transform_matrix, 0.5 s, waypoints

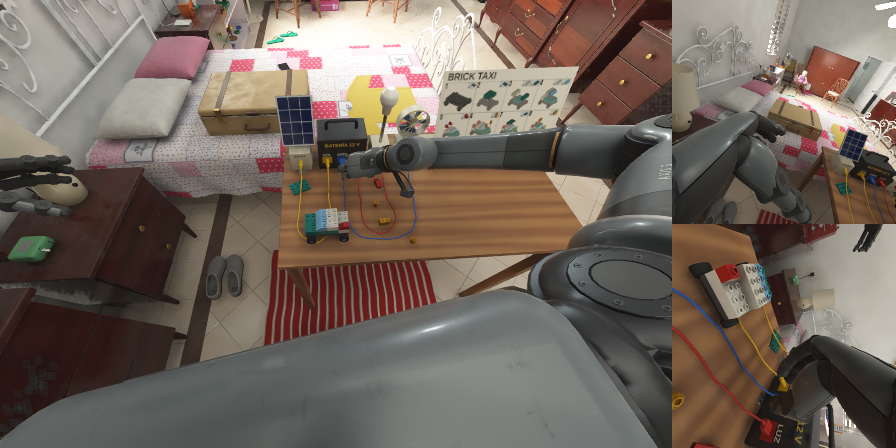R 577 -183 107, 61 -9 -79, 14 99 0, 28, tips 17 25 123, 26 69 124, 6 69 124, -13 40 66. L 468 389 324, 24 -77 -59, -95 -31 1, 96, tips 17 13 122, 29 -106 123, 6 -107 125, -18 -107 121. Camera 116 -15 633, 49 -11 -86, -22 -97 0
right matrix: -0.781 0.141 0.608 0.577 0.108 0.990 -0.090 -0.183 -0.615 -0.005 -0.788 0.107; gripper: 0.028; thumb: 0.017 0.025 0.123; index: 0.026 0.069 0.124; middle: 0.006 0.069 0.124; ring: -0.013 0.040 0.066
left matrix: 0.188 -0.951 0.244 0.468 -0.555 -0.308 -0.773 0.389 0.810 0.010 -0.586 0.324; gripper: 0.096; thumb: 0.017 0.013 0.122; index: 0.029 -0.106 0.123; middle: 0.006 -0.107 0.125; ring: -0.018 -0.107 0.121

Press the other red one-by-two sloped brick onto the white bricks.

right matrix: -0.969 -0.081 0.233 0.623 -0.080 0.997 0.011 -0.264 -0.233 -0.008 -0.973 0.085; index: 0.025 0.069 0.124; ring: -0.013 0.040 0.067
left matrix: 0.188 -0.951 0.244 0.468 -0.556 -0.308 -0.772 0.389 0.810 0.010 -0.587 0.324
